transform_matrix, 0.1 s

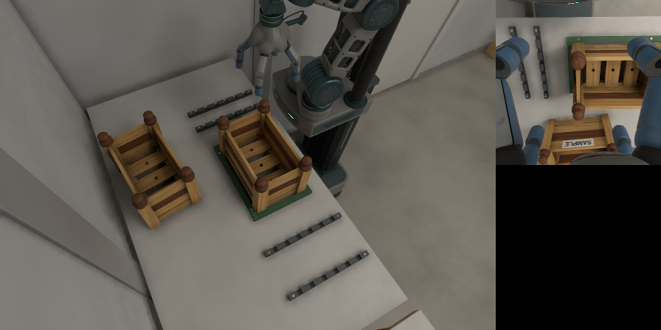R 306 109 329, 0 0 -100, 71 71 0, 150, tips 0 -85 157, 84 0 157, 0 84 158, -84 0 157. Base. Camera 683 710 979, -24 -45 -86, -89 46 1
matrix: -0.707 0.707 0.002 0.306 0.707 0.707 0.002 0.109 0.000 0.003 -1.000 0.329; gripper: 0.150; thumb: 0.000 -0.085 0.157; index: 0.084 0.000 0.157; middle: 0.000 0.084 0.158; ring: -0.084 0.000 0.157
base: 0.000 0.000 0.000

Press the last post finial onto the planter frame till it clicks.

done
